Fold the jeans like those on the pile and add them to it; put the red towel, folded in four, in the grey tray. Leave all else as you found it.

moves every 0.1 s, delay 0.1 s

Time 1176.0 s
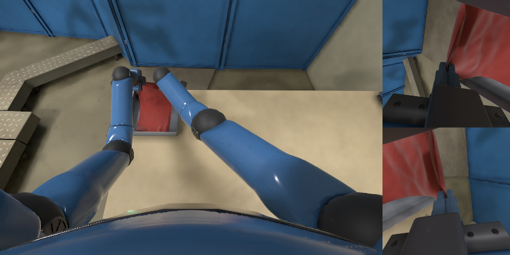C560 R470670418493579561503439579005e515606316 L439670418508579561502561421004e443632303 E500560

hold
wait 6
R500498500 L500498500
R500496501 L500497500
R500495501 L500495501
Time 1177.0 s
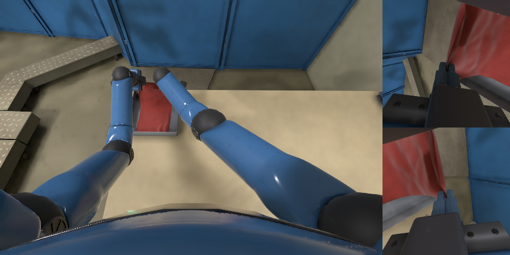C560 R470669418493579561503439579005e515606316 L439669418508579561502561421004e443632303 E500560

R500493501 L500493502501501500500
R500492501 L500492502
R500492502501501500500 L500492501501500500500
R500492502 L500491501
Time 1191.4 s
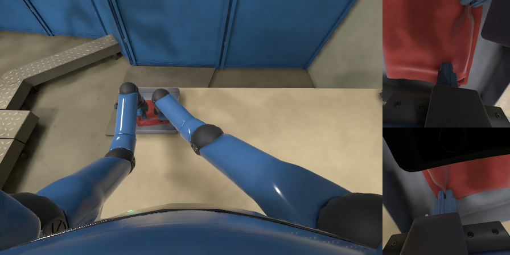C560 R468699380495598517501483599003e514615309 L438698383504600508499508400000e444636299 E500560

L499502498
L499501498
L498502497499501500500
L497502497
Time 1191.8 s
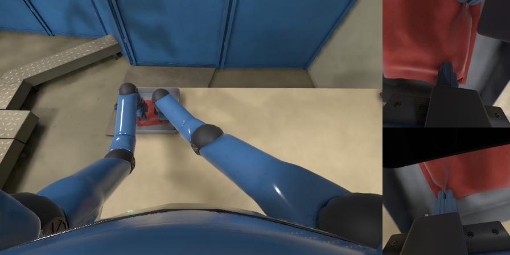C560 R468699380495598517501483599003e514615309 L438699382504600508499508400000e443636298 E500560

L496502496
L495502496
L494502495500500501500
L494502495
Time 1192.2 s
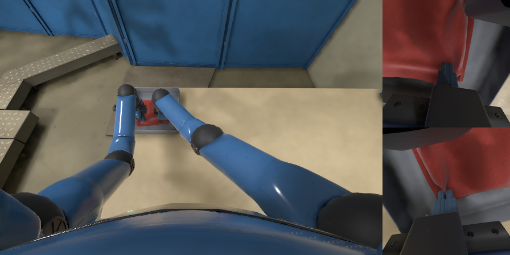C560 R468699380495598517501483599003e514615309 L436699380504600507499507400000e443637297 E500560

L494502495
R502504499499500499500 L493502495499500500500
L493502495
R502505499 L494502495
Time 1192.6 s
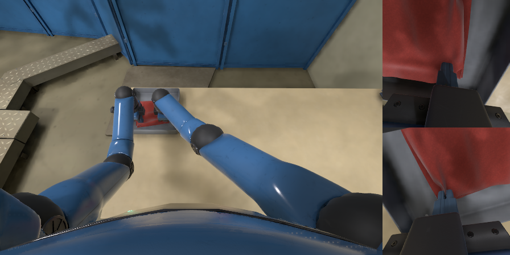C560 R468699380495598517501483599003e514614309 L433700377503600507499507400000e442639294 E500560

L494502495499500501500
L493502495
L493502495
L493502495
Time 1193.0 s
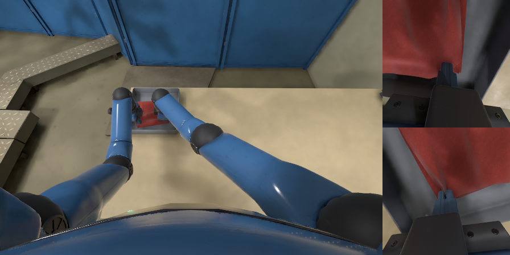C560 R467699380495598517501483599003e514614309 L431700375502600506499506400000e441640293 E500560

L493502495
L494502496
L497502499499500501500
hold
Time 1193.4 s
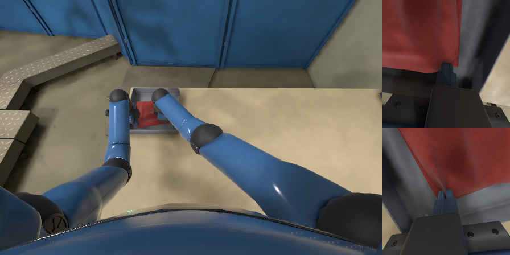C560 R468699380495598517501483599003e514614309 L429700373502600506499506400000e441640291 E500560

hold
hold
L500495500500500500500
L500488500501500500500
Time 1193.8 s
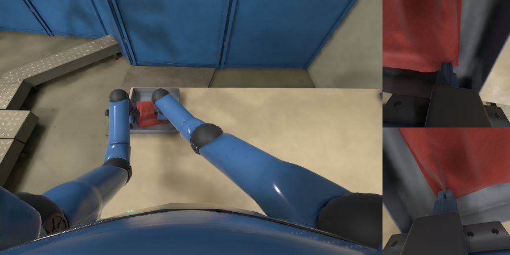C560 R468699380495598517501483599003e514614309 L428700373502600505499505400000e441640291 E500560

L500485501
L500485501501499500500
L500485501
L500486500
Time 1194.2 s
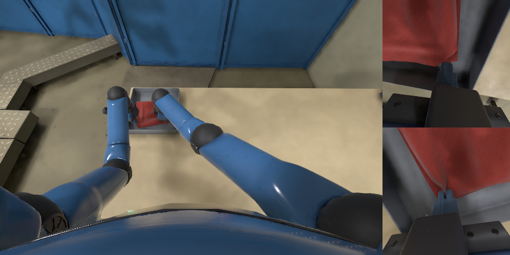C560 R468699380495598517501483599003e514614309 L428693373502600507500507400000e441641290 E500560

L500492501
L500498501
hold
hold
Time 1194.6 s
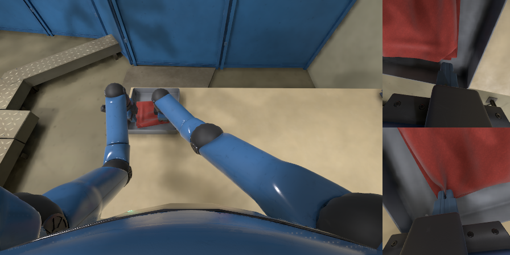C560 R468699380495598517501483599003e514614309 L428690373502600507500507400000e441640291 E500560

R502505498
R502504496
R502504494
R502504494
R503503494
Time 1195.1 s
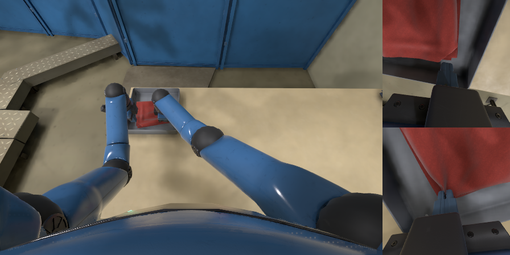C560 R468699379495598517501483599003e515617306 L428690373502600507500507400000e441640290 E500560

R503504494 L500500500501500500500
R502504494
R502504494
R502504495498500499500
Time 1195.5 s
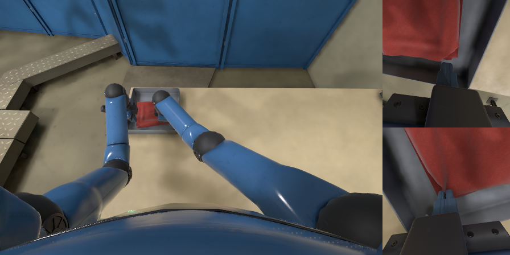C560 R469699377495598517501483599003e516620304 L428690373502600508500508400000e441641290 E500560

hold
hold
R503503496 L500498500500500499506
R504501495498500500500 L501497500500501499507
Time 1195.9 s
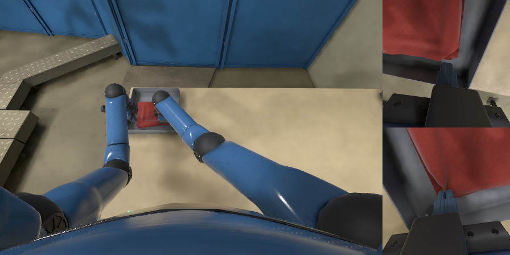C560 R469699377495599516501484599003e516620305 L428690373502600508500508400000e441641290 E500560

R504500495 L501497500
R503500496498500500514 L501497500500500500510
R502500498499500500505 L501496500
R501501499499500500510 L501496500500500500506
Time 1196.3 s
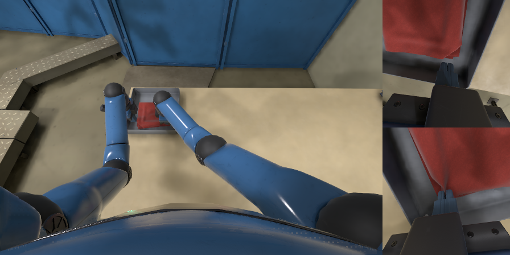C560 R470698375495599514501486599003e518622303 L429689373503600508499508400008e441641290 E500560

L501497499
R500499499500500500505 L501497499501500500505
R500499499 L501497499
R500500499500499500514 L501497499501500500505
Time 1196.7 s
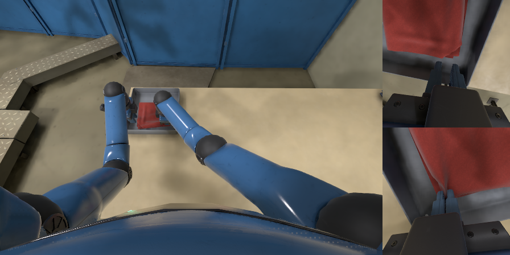C560 R470699374495599513501487599018e518622303 L429687373503600509499509400019e441641289 E500560

L501496499
R500499499500500500504 L501495499500500500504
R500495499501501500500 L501494500
R501491499502500500504 L501493499501500500505
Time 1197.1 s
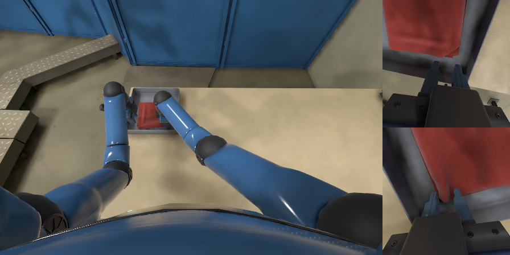C560 R470698374495599513501487599030e518623302 L430685372503600509499510400028e441641289 E500560

R502484499502500500500 L501492498
R502478498502500500504 L502491498501500500505
R502473499 L502490499
R502474498501500500500 L502490499501500500500
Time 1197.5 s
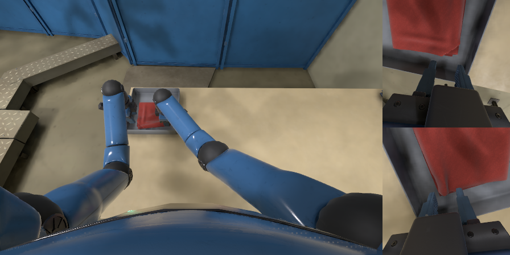C560 R471690374495599516501484599038e520627299 L430682372503599511499511401038e442641289 E500560

R502483499 L501493499
hold
R500500500
hold
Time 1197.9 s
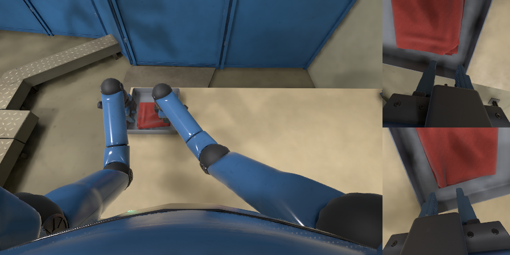C560 R472684374495598517501483599038e521628298 L431680371503599512499512401038e442642288 E500560

hold
L500500500
hold
L500499499
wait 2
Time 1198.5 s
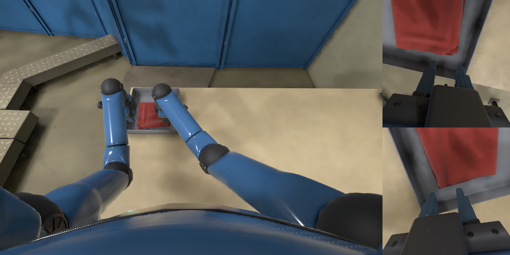C560 R472684374495598517501483599038e521627298 L431680371503599512499512401038e442642288 E500560

L500500500
hold
R503497497501500499505 L501497498500500500505
R508491493 L501493494501500501500
R515485488501500499514 L502489489502500501514
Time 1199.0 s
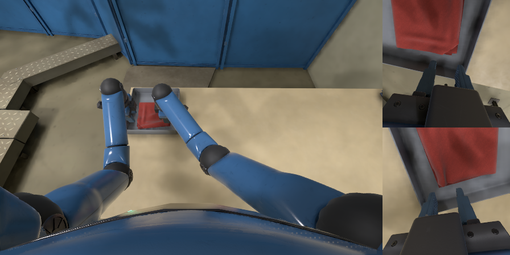C560 R473683372496598518501482598038e522629296 L431678370502599512499512401038e442642287 E500560

R521479484501500498500 L502485485503500501500
R525477480501501498515 L503483483504500501515
R529477478501501497500 L503484480504500501500
R533481477501500497506 L503486479503500501506
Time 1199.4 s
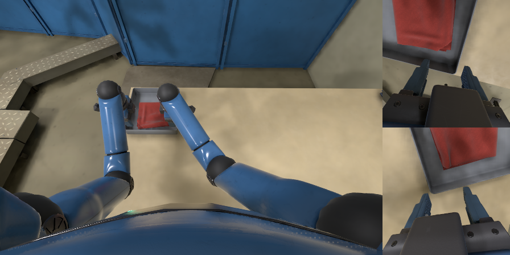C560 R484673364499598520501480598063e528637289 L432671363501598518499518402063e443645280 E500560

R534487478501500498500 L503490480503500501500
R535491478501500499503 L504492480502500500503
R536492478501500499500 L504493479501500500500
R536492477501500500504 L503494479501500500504
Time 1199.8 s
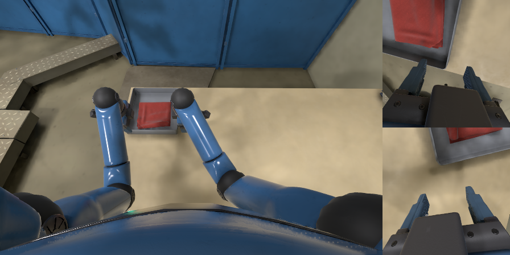C560 R499668354500598522501478598072e537643279 L433667354500598521499521402072e445648272 E500560

R536493477501500500500 L503494478502500500500
R537494477501500499503 L503494478502500500503
R538494477502500499500 L503494479
R539494477502500500504 L503495479501500500504
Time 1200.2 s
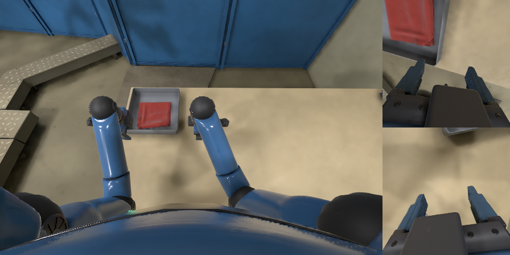C560 R515665344500597525501475597079e546648268 L435665345500597524499524403079e446650263 E500560

R540495478 L504496479
R540497478501501499503 L504497479502500500503
R541497478502501499500 L503497479
R541496477502500499504 L503497478501500500504
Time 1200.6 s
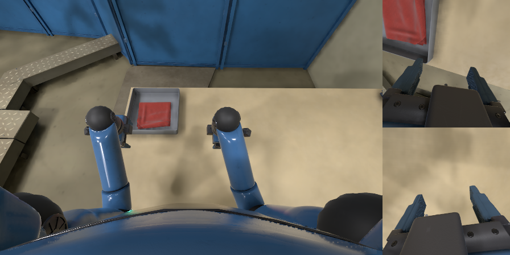C560 R530664336500596527501473596086e552650259 L436664336500596526499526404086e447651256 E500560

R542497477 L503497479501500500500
R541498479501500500500 L503498480501500500500
R539499481 L503498481501500500500
R533499484501500499504 L502499484501500500504
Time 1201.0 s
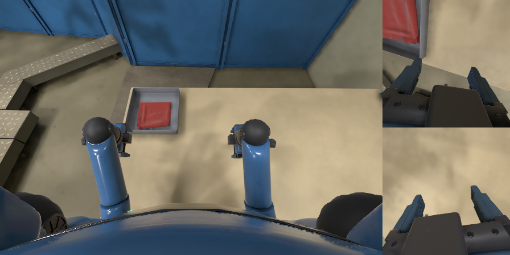C560 R550662325499596529501471596090e557651243 L438662326500596528499528404090e449651245 E500560

R526500488 L502500488501500500500
R517500492 L501500493
R507500497 L500500497
hold
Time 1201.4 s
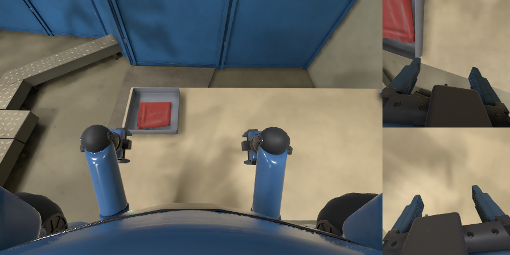C560 R558662322500595530501470595094e556650238 L438662323500596529499529404094e450651241 E500560

hold
R500500500
hold
hold
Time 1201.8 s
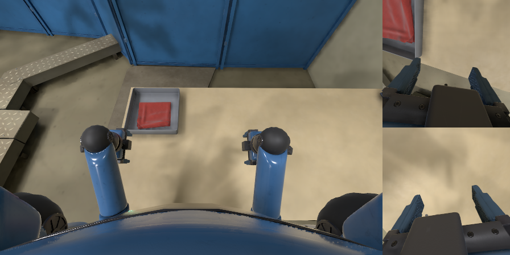C560 R558662322500595530501470595094e556650238 L438662323500596529499529404094e450651240 E500560

hold
hold
hold
hold
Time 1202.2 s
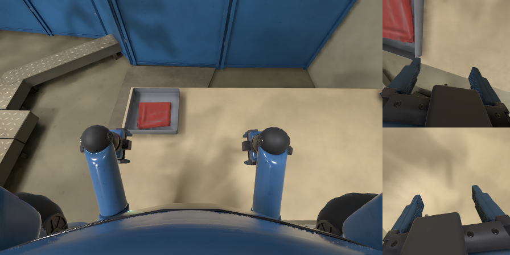C560 R558662322500596530501470596094e556650238 L438662323500596529499529404094e450651240 E500560

hold
hold
hold
hold
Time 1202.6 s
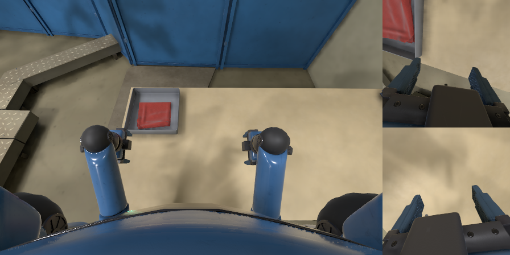C560 R558662322500596530501470596094e556650238 L438662323500596529499529404094e450651240 E500560

done
